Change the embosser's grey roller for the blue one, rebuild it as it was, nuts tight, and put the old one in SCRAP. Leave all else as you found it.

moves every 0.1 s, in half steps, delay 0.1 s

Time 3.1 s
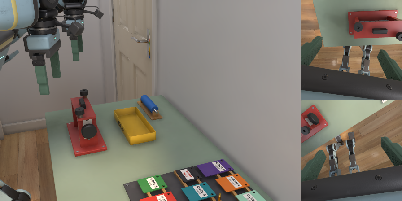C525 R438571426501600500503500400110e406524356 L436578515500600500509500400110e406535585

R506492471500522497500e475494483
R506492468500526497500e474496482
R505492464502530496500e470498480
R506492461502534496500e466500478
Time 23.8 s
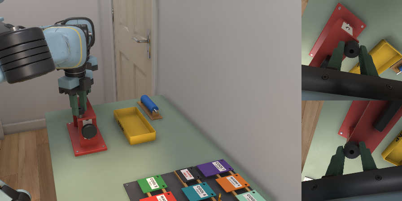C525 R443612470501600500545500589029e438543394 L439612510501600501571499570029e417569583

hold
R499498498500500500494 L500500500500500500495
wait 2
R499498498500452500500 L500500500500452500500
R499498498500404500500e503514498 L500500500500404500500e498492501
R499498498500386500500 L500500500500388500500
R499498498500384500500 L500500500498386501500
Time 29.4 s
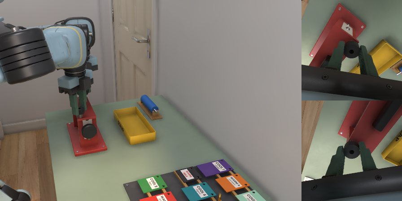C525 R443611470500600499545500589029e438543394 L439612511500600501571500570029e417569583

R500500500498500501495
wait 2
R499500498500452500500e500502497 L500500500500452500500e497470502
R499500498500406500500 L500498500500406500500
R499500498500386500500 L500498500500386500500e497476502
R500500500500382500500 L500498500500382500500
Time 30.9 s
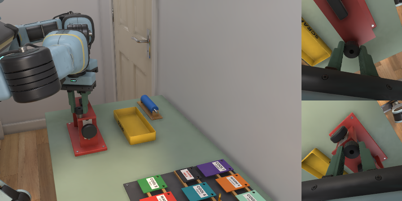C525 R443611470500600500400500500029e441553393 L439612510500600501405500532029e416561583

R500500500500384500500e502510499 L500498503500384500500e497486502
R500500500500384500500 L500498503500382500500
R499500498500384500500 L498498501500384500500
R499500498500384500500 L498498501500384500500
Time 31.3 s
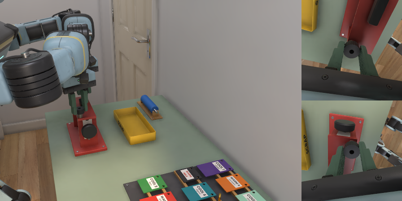C525 R443611470500600500435500424029e441556393 L439612510500600500414500449029e416559583

R499500498500384500500e502510499 L498498501500384500500e497486500
R499500498500380500500 L498498501500380500500
R499500498500378500500 L498498501500380500500
R499500498500382500500 L498498501500382500500e497486500
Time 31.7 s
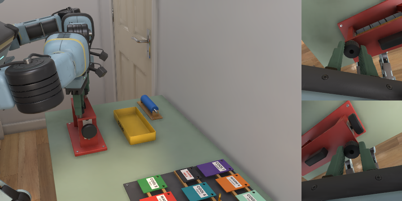C525 R443611470500600499515499401029e442559393 L439612510500600501483501401029e415557583

R499500498500392500500 L498498501500392500500
R499500498500420500500 L497498500500420500500e500502503
R499500498500454500513 L497498500500454500512
hold
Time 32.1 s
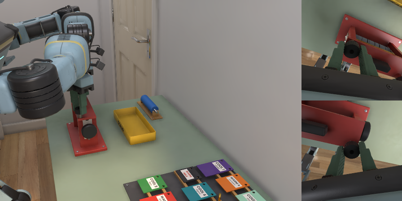C525 R443611470500600499579499438029e442561393 L439612511500600501555501416029e415556583

R499500498500512500500e499492498 L500500500500512500500
R500500500500558500500 L500502500500558500500
R501500502500596500500 L500502500500596500500
R500500500500612500500e499490498 L500500500500612500500
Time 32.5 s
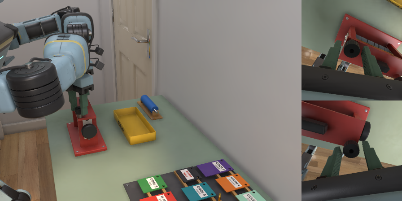C525 R443611470500600499572499430042e442560393 L439612510500600501546501411041e415557583

R498500501500614500500 L500500500500614500500e500506503
R500500500500614500500 L500500500500614500500
R501498502502616499500 L500500500500616500500
R500500500500616500500e498486497 L500502500503616500500e503506498
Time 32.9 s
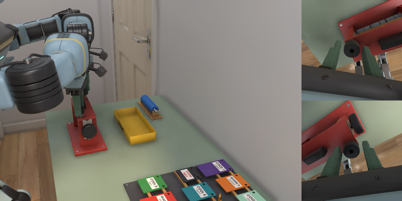C525 R443611470500600499496499400042e442558393 L439612510500600500464500407041e416559584

R500500500500614500500 L500500500502614499500
R500500500500616500500 L500498500500616500500
R500500500500614500500e497484500 L500500500500614500500
R500500500500616500500 L500500500500616500500
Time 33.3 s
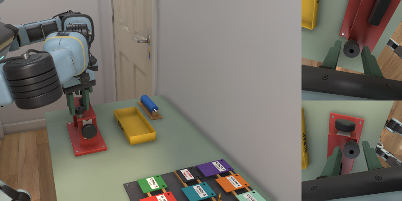C525 R443611470500600499423500437042e441556393 L439612510500600500406500465041e416561584

R500500500500616500500 L500500500500616500500
R500500500500616500500e497484500 L500502500503616500500e503504498
R500498500500614500500 L500500500502614499500
R500498500500616500500 L500498500500616500500
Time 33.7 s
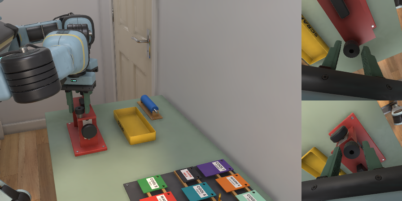C525 R443611470500600499401500517042e441552393 L439612511500600501412500548041e416563583

R500500500500616500500e496480501 L500500500500618500500e500506503
R500500500500616500500 L500500500500616500500
R500500500500616500500 L500500500500614500500
R500500500500614500500e494478502 L500500500500614500500e500504500
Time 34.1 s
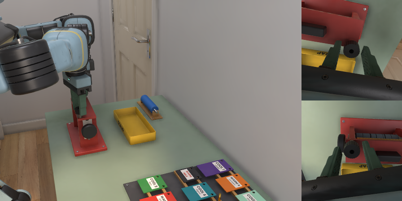C525 R443611470500600499448500586042e440548393 L439612511500600501479500598041e416565583

R500500500500614500500 L500500500500616500500
R500500500500606500500 L500500500500606500500
R500500500500574500500 L500500500500574500500
R500500500500538500482 L500500500500538500483
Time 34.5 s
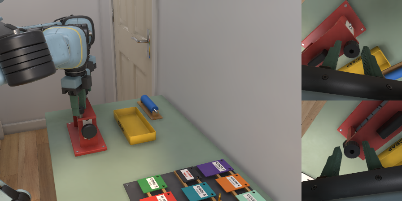C525 R443611470500600500528500596042e439544394 L439612510500600500558500582041e417566583

R500500500500516500500 L500500500500516500500
hold
hold
hold
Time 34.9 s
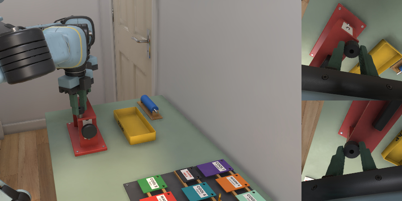C525 R443611470500600500545500589029e438543394 L439612510500600500571500570029e417567583

L500500500500500500494
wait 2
R499500498500452500500 L500500500500452500500e500492497
R499500498500406500500 L500500500500404500500
R499500498500386500500e504516499 L500500500500384500500
R499500498500384500500 L500500500500384500500
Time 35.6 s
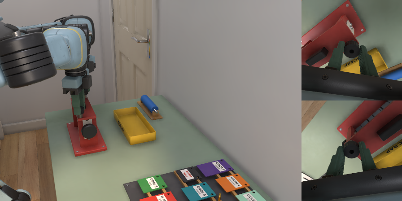C525 R443611470500600500503500600029e439545394 L439612510500600500534500594029e417566583

R499500498500384500500 L500500500500386500500e498488501
R499500498500382500500 L500500500500384500500
R499500498500384500500 L500500500500384500500
R499500498500382500500 L500500500500384500500e498490501
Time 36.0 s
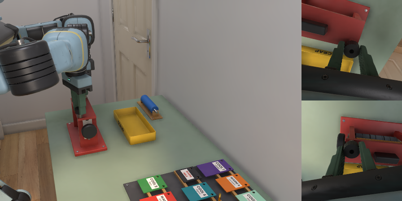C525 R443611470500600500426500568029e440549393 L439612510500600501452500588029e416564583

R499500498500384500500 L500500500500384500500
R499500498500384500500e502512496 L500500500500384500500
R499500498500384500500 L501500502500384500500
R499500498500382500500 L498500501500384500500e498492501
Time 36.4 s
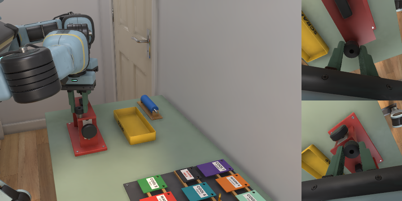C525 R443611471500600500401500489029e441553393 L439612510500600501402500521029e416563583

R499500498500384500500 L498500501500386500500
R499500498502384499500 L498500501500384500500e497486502
R499500498502386499500 L498500501500384500500
R499500498500386500500e502510499 L498500501500386500500
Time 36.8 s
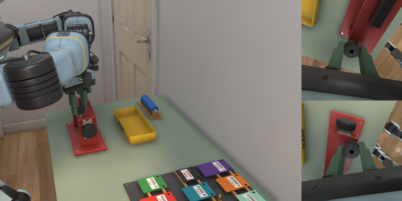C525 R443611470500600500443500418029e441556393 L439612510500600501420500440029e416561583

R499500498500384500500 L498500501500384500500
R500500500500384500500 L498500501500384500500e497488502
R500500500500384500500 L498500501500384500500
R500500500500382500500 L498500501500384500500
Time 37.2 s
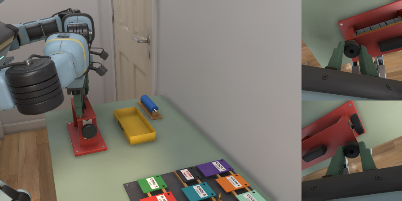C525 R443611470500600500535500406029e442559393 L439612510500600501503501400029e416558583

R500500500500390500500e501506502 L498500501500390500500e500488500
R500500500500418500500 L498500501500418500500
R500500500500452500513 L497500500500452500512
hold
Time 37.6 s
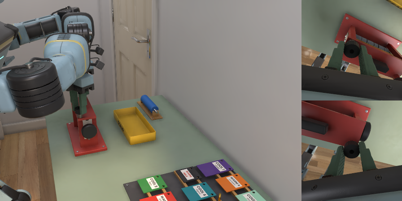C525 R443611470500600499581500441029e442560393 L439612510500600501557501418029e415557583

R500500500500506500500 L500500500500508500500
R500500500500552500500 L500500500500552500500
R500500500500592500500 L500500500500592500500
R500500500500612500500e499486498 L500500500500612500500e498506501
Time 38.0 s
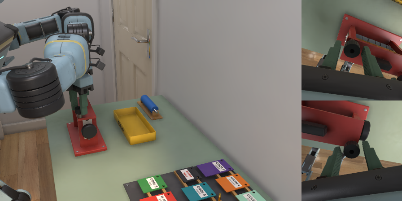C525 R443611470500600499567500425042e442561393 L438612511500600501539501408041e415557583

R500500500500616500500 L500500500500614500500
R499500498500616500500 L500500500500616500500
R500498500500616500500 L500500500500616500500e502508499
R500500500500616500500 L500500500500616500500
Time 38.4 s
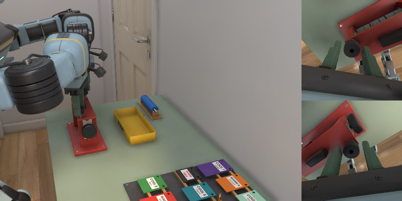C525 R443611470500600500488500401042e442558393 L438612511500600501457500410041e416559583

R500500500500616500500 L500500500500616500500
R500502500500616500500e497484500 L500502500500616500500e502508499
R500500500500616500500 L500500500502616499500
R500498500500614500500 L500498500502616499500
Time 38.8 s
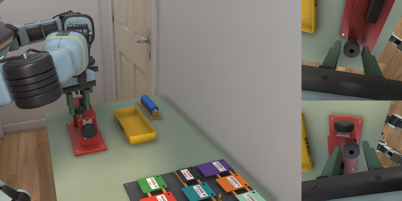C525 R443611470500600500417500444042e441556393 L439612511500600501404500473041e416561583

R500500500500616500500e497486500 L500500500500616500500
R500500500500616500500 L500500500500616500500e500504500
R500500500500616500500 L500500500500616500500
R500498500500616500500 L500500500500616500500
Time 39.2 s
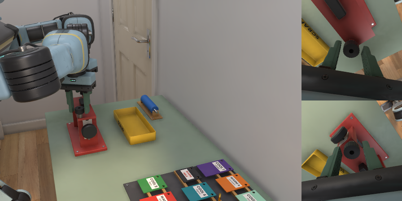C525 R443611470500600499403500525042e441552393 L439611511500600501417500555041e416563583

R500500500500616500500e496480501 L500502500500616500500e502508499
R500500500500616500500 L500500500500616500500
R498500501500614500500 L500500500500614500500
R500500500500616500500e494478502 L500500500500616500500e500506500
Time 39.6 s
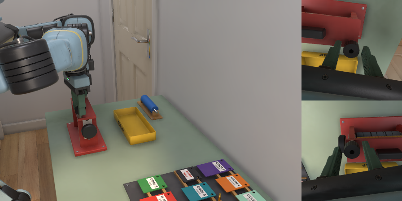C525 R443611470500600499465501594042e440548393 L438612511500600500498500600041e416566583

R500500500500616500500 L500500500502616499500
R500500500500610500500 L500500500502610499500
R500500500500578500500 L500500500500578500500
R500498500500542500482 L500500500500542500483
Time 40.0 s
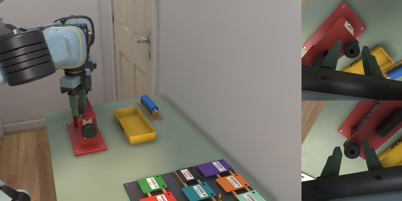C525 R443611470501600499534500594042e439544394 L438612510500600501562499578041e417566583

R500500500500516500500 L500500500500516500500
hold
hold
R500500500500500500500 L500500500500500500500
L500500500500500500495
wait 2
R499500498500452500500e502504499 L500500500500450500500e500490500
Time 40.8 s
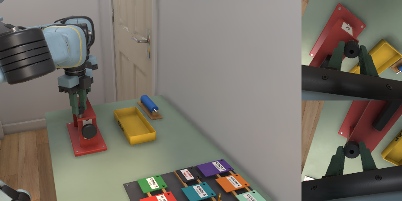C525 R443611470501600500545500589029e438543394 L439612511500600501571499570029e417567583

R499500498500402500500 L500500500498402501500
R499500498500380500500 L500500500498382501500
R500500500500380500500 L500500500500380500500e500490497
R500500500500378500500 L500500500500378500500
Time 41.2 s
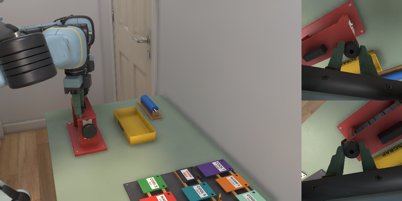C525 R443611470501600500490500599029e439546394 L438612510500600500523500597029e417566583

R500500500500378500500e504518499 L500500500500378500500
R500500500500380500500 L501500502500380500500
R500500500500382500500 L501500502500380500500e498490501
R500500500500380500500 L501500502500380500500
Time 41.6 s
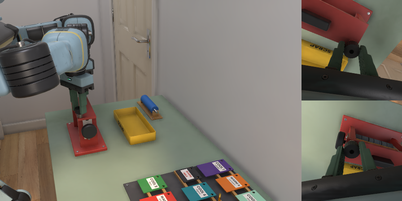C525 R443611470500600500416500554029e440551393 L438612510500600501438500578028e416564583

R500500500500378500500e502514499 L501498502500380500500e497486502
R500498500500380500500 L500496503500380500500
R500496500500388500500 L500494503500386500500
R500494500500420500500 L500492503500420500500
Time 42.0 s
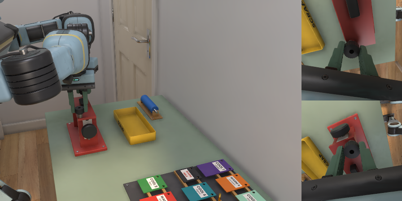C525 R443611470500600499405500469029e441554393 L439612510500600500400500502028e416562583

R498492501500458500500 L498490501500460500500
R498496501 L498494501500484500500
R500498500500496500500 L500498500
hold
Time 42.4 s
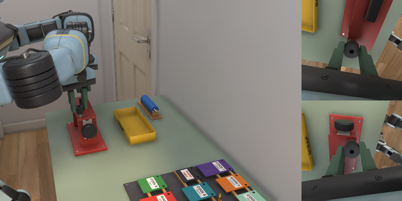C525 R443609470500600499424500436029e441555393 L438610511500600500407500463028e416561583

hold
R500484500 L500484500e499484498
R499470498e495478496 L500468500
R498466491500490500500 L504462505500488500500
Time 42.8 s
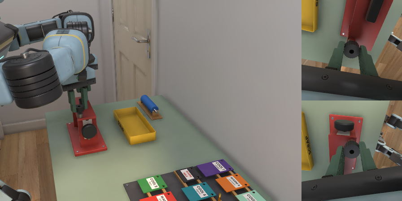C525 R443607470500600500424500435029e441553393 L439608511500600500407500463028e416558583

R500474483500476500500 L508470514500472500500
R501494467500458500500 L516492525500450500500
R501516454500442500500 L522518536500430500500
R500536443500428500500 L527536543500414500500e482510526
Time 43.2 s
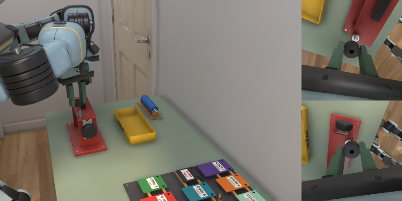C525 R443603466500600500436500423029e440553389 L440603513500600500417501445028e414557585

R500550436500418500500e494520465 L529544549500404500500e480512527
R500560433500414500500e480538435 L530548550500400500500e480516527
R500568436500418500500 L530556550500400500500
R500580443500428500500 L529574546500406500500
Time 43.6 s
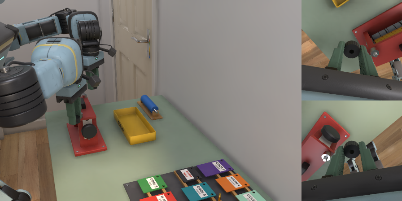C525 R443615452500600500497500400029e435563373 L447614525500600500480500402028e409561592

R499588456500442500500 L525590541502418499500
R499590471500460500500 L517598530502442499500
R498588484500476500500 L509598516499468498500e498542501
R500574493 L504584505499488498500e500530500
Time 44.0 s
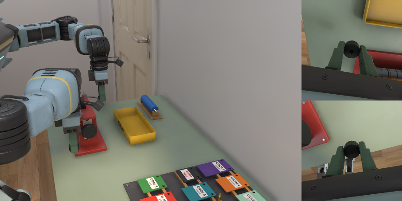C525 R443631444500600500532500405029e433571367 L451630532500600501529501404028e408569594

R500558497500498500500 L501566502
R499542498 L500546500
R500528500 L500530500500500500500
R500514500 L500514500
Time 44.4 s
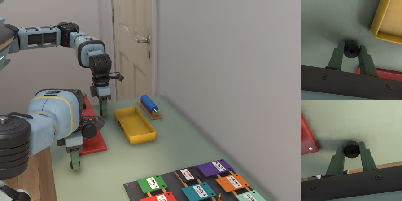C525 R443645442500600500536500407029e432579367 L452646533500600501534501406028e408576593

L499504498
hold
R500504500500500500500
R500500500 L500502500
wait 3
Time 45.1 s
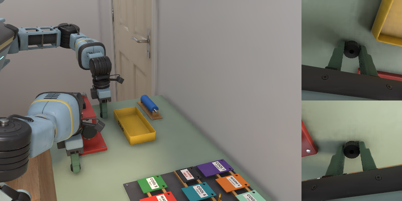C525 R443646443500600500536500407029e432579367 L452647532500600501534501406028e408576593

R500500500500500500513 L500502500500500500514
hold
hold
hold
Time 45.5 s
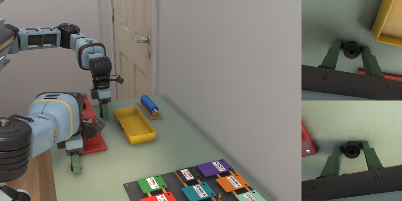C525 R443646443500600500537500407042e432579367 L452647532500600501534501406042e408576593

L500498500
R500488500 L500486500
R500470500 L500468500
R501442502 L500442500
R501416502 L500424500
